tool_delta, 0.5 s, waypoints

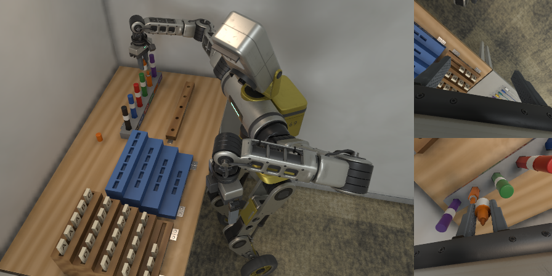R -292 982 1338, 1 100 0, -51 0 -86, 25. L 44 798 496, 0 100 0, 34 0 -94, 110. Base. Camera 1159, 0 74 67, 100 0 0

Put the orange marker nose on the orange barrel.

R490473526500499502475 L500500500 B500500500
